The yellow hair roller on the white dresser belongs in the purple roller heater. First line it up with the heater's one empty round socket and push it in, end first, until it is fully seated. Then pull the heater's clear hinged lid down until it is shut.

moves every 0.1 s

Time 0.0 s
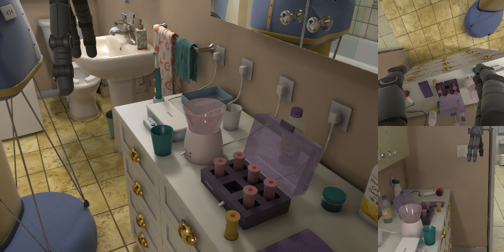C529 R449545393499600500487500599152t500408677i515590678m485590678e342438376

R499498501t500501500i500499500m500499500
R503501501500499500500t500509500i500491500m500491500
R509506501500496500500t500512500i500488500m500488500
R517512501500493500500t500511499i500489499m500489499
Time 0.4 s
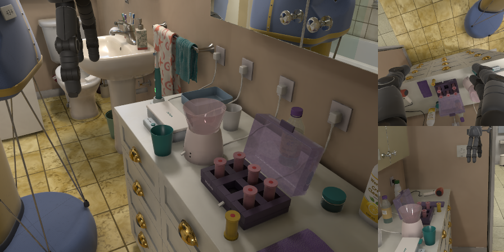C529 R452547393499600500484499599139t500418677i515580679m485580679e344438376

R524517500500491500500t500508499i500490499m500490499
R527519500500491499500t500507500i500489500m500489500
R529519500500490499500t500506500i500488500m500488500
R527519500499490499500t500506500i500488500m500488500
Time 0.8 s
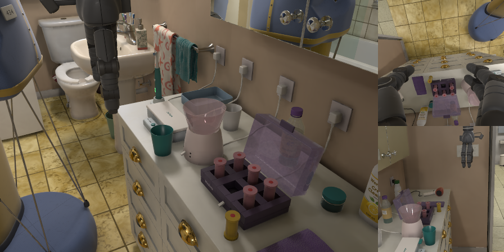C529 R464556392498600500470499595116t500427677i515566678m485566678e357440376

R528519501499490499500t500507500i500488500m500488500
R528518501500490499500t500508500i500488500m500488500
R528518500500490499500t500508500i500488500m500488500
R528519500500490499500t500509500i500488500m500488500
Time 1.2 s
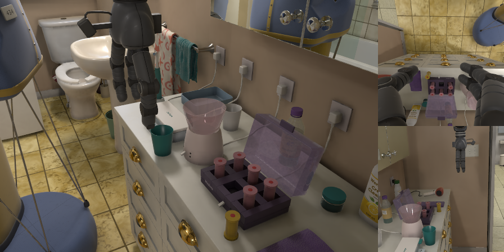C529 R477565392498600500456499590093t500437677i515552678m485552678e371442377

R528519501500490498500t500509500i500495500m500495500
R528519500500490498500t500510500i500495500m500495500
R528519500500490499500t500510500
R528519500500490499500t500510500
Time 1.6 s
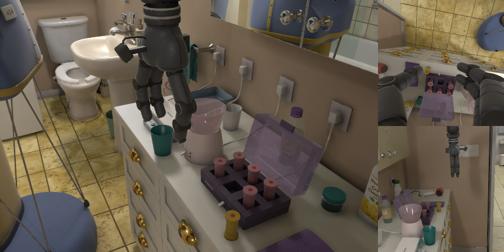C529 R489574392498600500443499582075t500449677i515546678m485546678e385444380

R528519501500490499500t500504500i500495500m500495500
R528518501500489499500t500511499i500490499m500490499
R527518500500489499500t500504500i500498500m500498500
R527519500500490498500t500501500i500504500m500504500
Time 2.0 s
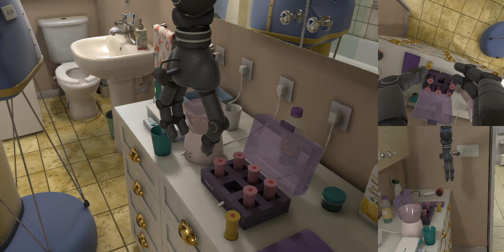C529 R500581392498600500433499574060t500457676i515539678m485539678e399447385

R526521500500490498500t500497500
R525522500500490499500t500497500
R524523500500490499500i500501500m500501500
R523524501499490499500
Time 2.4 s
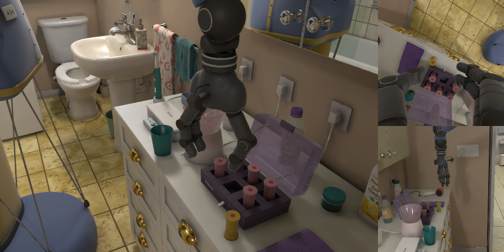C529 R513593391498600500421499562069t500454676i515545678m485545678e411452389

R521526500499490499500
R519527500500490498500
R516529500500490498500
R511531501500490499500
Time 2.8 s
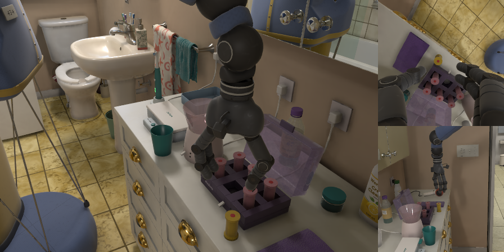C529 R521606391499600500413499549069t500454677i515545678m485545678e422459393

R509532501500490499500
R505528501500491499500
R502521500500494499500
R500511500500496499500
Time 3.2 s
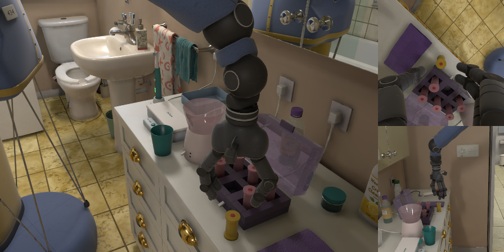C529 R523617391499600500408499539069t500454677i515545678m485545678e429465395

hold
R498498501
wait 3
R499498501
R498497501
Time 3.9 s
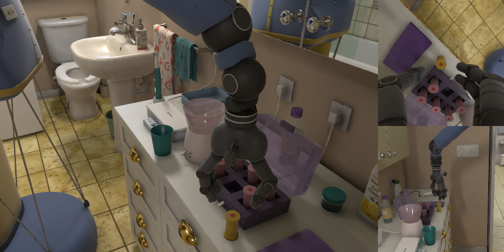C529 R523618391500600500408500538069t500454677i515545678m485545678e429466395

R498496501
hold
hold
hold
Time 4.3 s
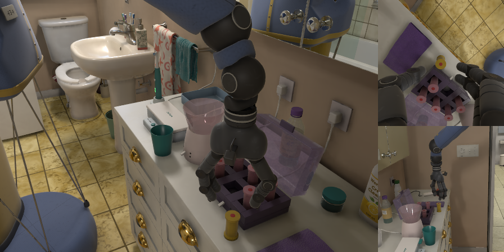C529 R523617391500600500408500538069t500454677i515545678m485545678e429466395

R500504501t500505500i500495500m500495500
R500510502
R500518501t500505500i500495500m500495500
R500524501t500505500i500495500m500495500
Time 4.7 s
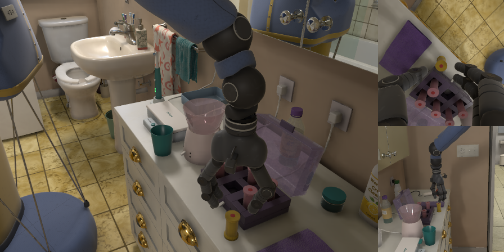C529 R523623391499600500408499538059t500459677i515540678m485540678e431468395

R500527501t500505500i500495500m500495500
R500525502t500505500i500495500m500495500
R499519502t500505500i500495500m500495500
R498512501t500505500i500495500m500495500
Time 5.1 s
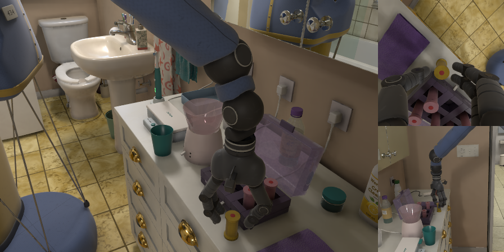C529 R524634391499600500408499538047t500465677i515534678m485534678e435475395

R499504501t500505500i500495500m500495500
Rt500505500i500495500m500495500
R499498501t500505500i500495500m500495500
Rt500505500i500495500m500495500
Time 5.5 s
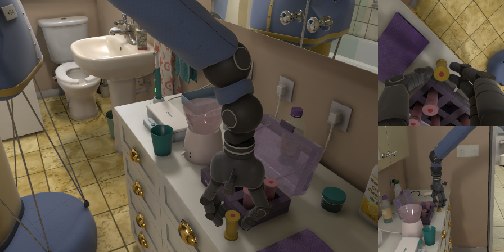C529 R523635391500600500408500538035t500471677i515528678m485528678e435476394

Rt500505500i500495500m500495500
Rt500505500i500495500m500495500
Rt500505500i500495500m500495500
Rt500505500i500495500m500495500
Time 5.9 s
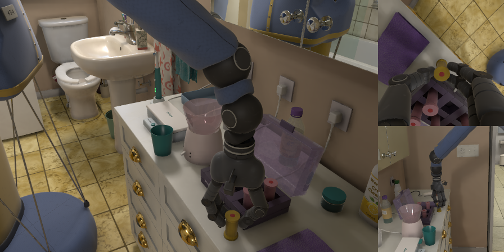C529 R523635391500600500408500538023t500477677i515522678m485522678e435476394

Rt500505500i500495500m500495500
Rt500499500i500500501m500495500
Rt500499500i500501500m500495500
Rm500495500
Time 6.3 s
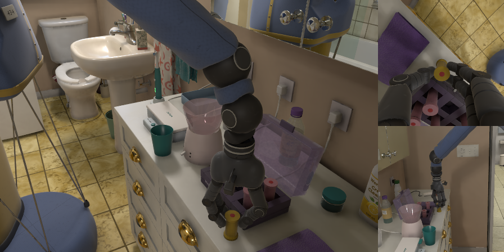C529 R523635391500600500408500538020t500477677i515522679m485517678e435476394

Ri500500499m500499500
Rt500510497i500491498m500495498
R499497501t500516494i500487496m500490496
R499490501t500517493i500487496m500489495
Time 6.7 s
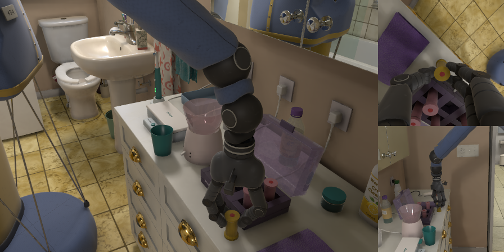C529 R523634391500600500408500538016t500479676i515520678m485516678e435476394

R499480502500498499500t500518492i500485494m500487494
R499467505500497499500t500520491i500482493m500485493
R499457509500496500500m500485494
R501451516500495500500t500522491i500481493m500484494
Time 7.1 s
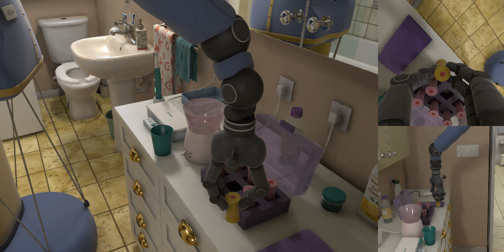C529 R524623393501600500406501534015t500480676i515520678m485515677e431468395

R502453524499495500500t500524489i500479492m500482493
R504467537499494501500t500527487i500477490m500480491e502491509
R506482547500494501500t500528486i500475490m500479490e510502509
R506497548500495501500e514508509
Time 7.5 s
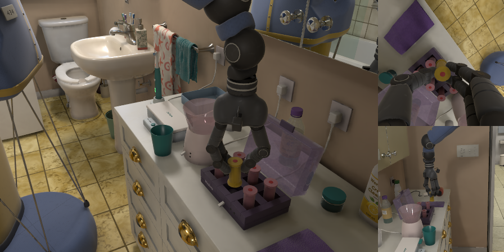C529 R526609410501600500403501526014t500481676i515520678m485514677e430461399

R505503544500496500500t500526487i500477490m500481491e515513506
R503505533500497500500t500521491i500481493m500485494e513515503
R501504521501498500500t500519491i500482493m500486494e510510503
R500502511e507506503
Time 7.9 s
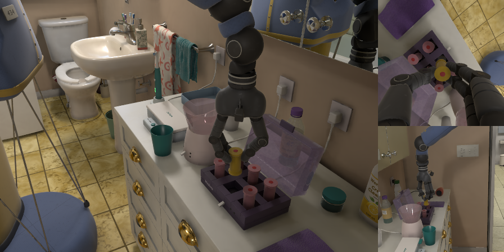C529 R527612421500600500402500522015t500480676i515520678m485515677e434464401

Re505505501
hold
hold
R500506501499500501500
R500516502498500503500
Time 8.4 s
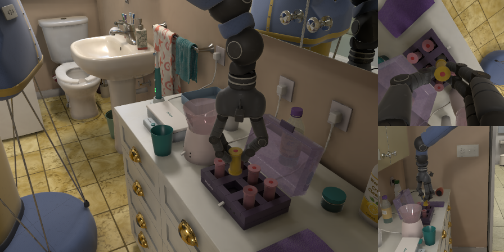C529 R528613422500600500402500522015t500480676i515520678m485515677e435465402

R500525502498500503500
R500527501499500502500
R499521500
R499514501
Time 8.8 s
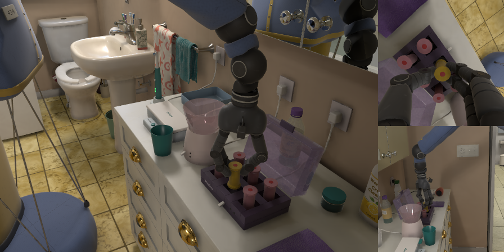C529 R528624422496600498402496522015t500480676i515520678m485515677e441470406

R499510501
R499509501
R499510501
R499511501
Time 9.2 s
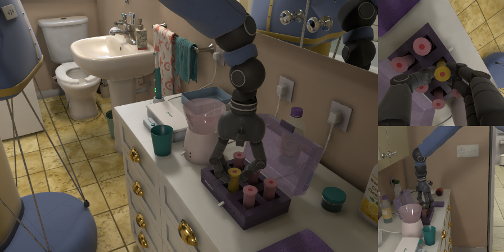C529 R528628422496600498402497522015t500480676i515520678m485515677e443473406

R499511500t500521491i500481492m500485494
R499510500t500519492i500482493m500486494
Rt500522491i500479492m500484494
Rt500525488i500478492m500482492
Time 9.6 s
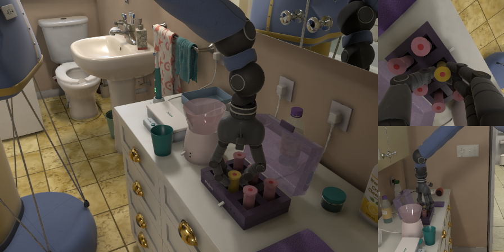C529 R528630422497600498402497522014t500481675i515520677m485514677e444475406

R499504500t500528486i500476491m500479491
R498500500
R498500501
R498500501
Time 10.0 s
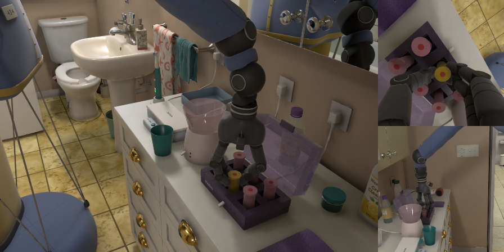C529 R528630422496600498402497522014t500481675i515520677m485514677e444474406

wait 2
R498499501t500515494i500487496m500489496
Rt500501500i500499500m500499500
Rt500499500i500501500m500501500
Rt500498500i500503500m500503500
R499499500t500497500i500504500m500504500
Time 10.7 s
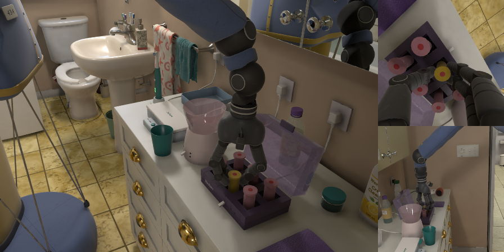C529 R528630422496600498402497522019t500478676i515523678m485516677e444474406

Rt500492500i500508500m500512500
Rt500491500i500508500m500515501
R498495501t500494501i500504500m500511501
R498488501m500504501
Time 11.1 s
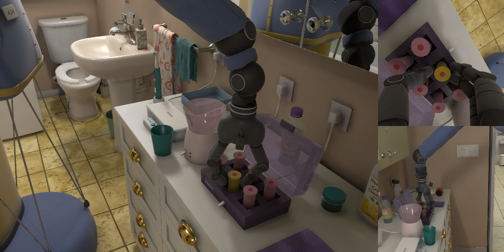C529 R528630422496600498402497522037t500470676i515530678m485529678e443474406

R499481501
R502471502500501500500
R504465503501503499500
R509466503504507497500
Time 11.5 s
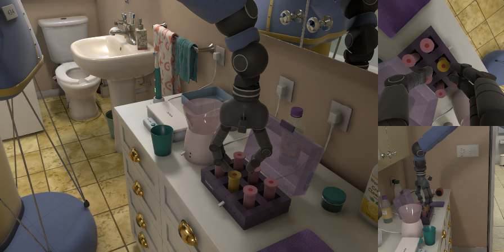C529 R530618423498600499403498525038t500469677i515529678m485529678e440468405

R511474503507512495500e485507477
R514479503508515493500
R516481503509516493500
R517480505509515493500
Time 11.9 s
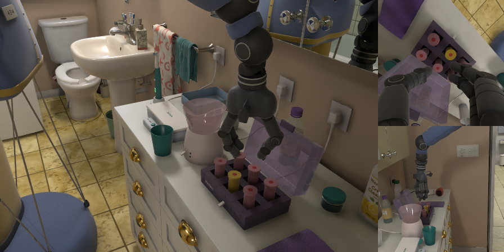C529 R537609424508599511411502545038t500469677i515529678m485529678e432470395

R517481505508515492500
R516481506508515492500
R516481505509515492500
R516481505509515492500
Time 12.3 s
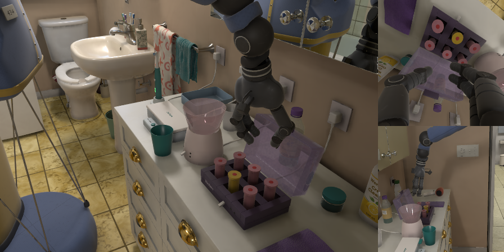C529 R544602426522596519423505564038t500469677i515529678m485529678e426474386

R516481505509515492500
R516481506509515493500
R517481506508515493500
R517483506508515492500
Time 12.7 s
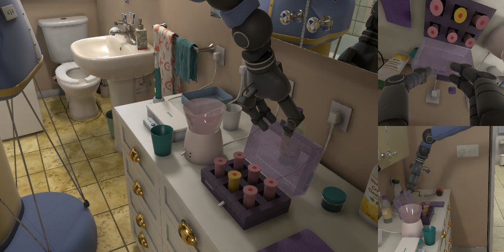C529 R551596428534591523438503578038t500469677i515529678m485529678e421479380

R518484508508515492500
R524486510507512494500
R532489514505508496500
R538503519
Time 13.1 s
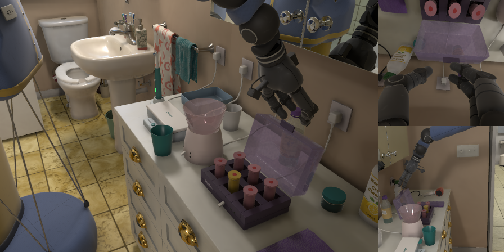C529 R565590433546585525453499588038t500469677i515529678m485529678e422481380

R539518521e537515526
R533529519500500499500e536521524
R525533514
R516527510
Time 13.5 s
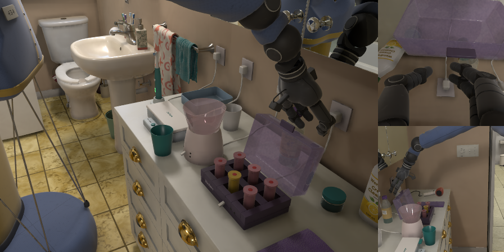C529 R578603440546585525453499588038t500469677i515529678m485529678e436487390

R510519507
R504509504
R500503502
hold
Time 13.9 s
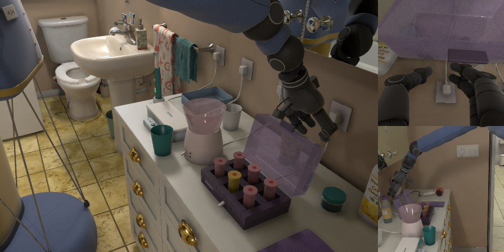C529 R580607441546585525453500588038t500469677i515529678m485529678e440490393

hold
R492495497500501499500
R484492493e489492492
R475487488e483485489
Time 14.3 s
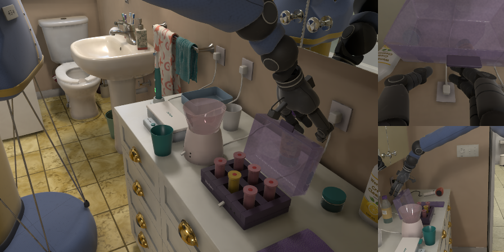C529 R576605439548584525454500589038t500469677i515529678m485529678e437488391

R469484486499500501500
R462486481497500504500
R457489479496499506500
R455494478496499508500i500501501
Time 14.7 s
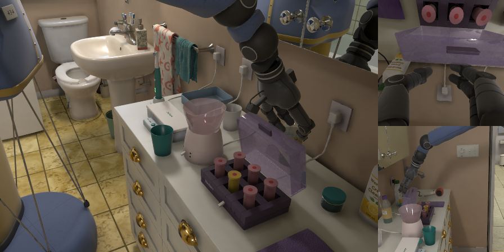C529 R560600431543588522454501589037t500469677i515529678m485529678e426481383

R455499478496500509500
R456506479495500509500
R457513480495500509500
R461520481495500510500e496504495
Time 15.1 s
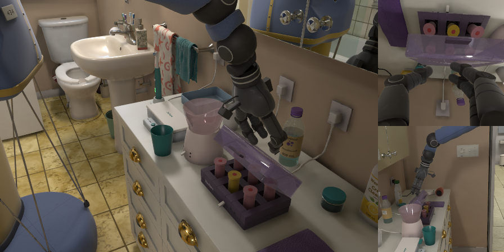C529 R542604422532593516454501589038t500469677i515530679m485529678e418477378

R465525483495500510500e501506498
R473527486496500508500e506505502
R480523491497500506500e509504505
R486517495497500505500e510505505
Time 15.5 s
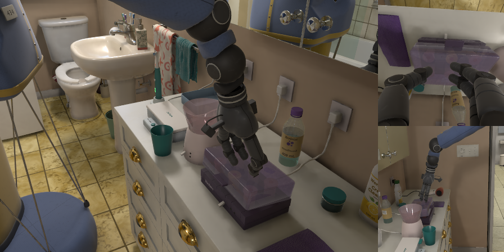C529 R531615416523597511454500589038t500469677i515530679m485529678e418479377

R491511498498500504500
R495506499
R497503500
R498501500
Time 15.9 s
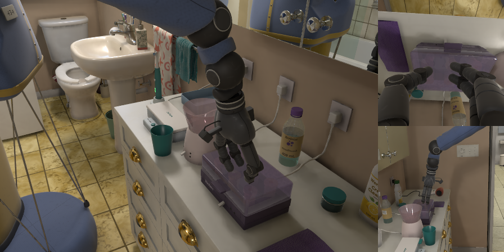C529 R530618415520597510454500589038t500469677i515530679m485529678e419480378

R499501500
R499502500499500500500
R498503500i500500499
R498504500
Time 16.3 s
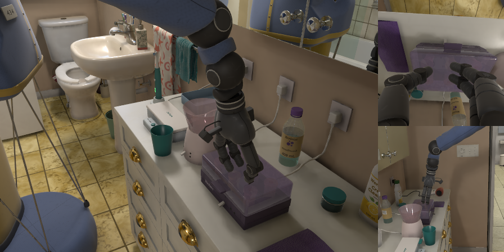C529 R530619415520598510454500589038t500469677i515529677m485529678e420480379

R498505499
R498506499499500500500i500500501
R497507499i500500502
hold
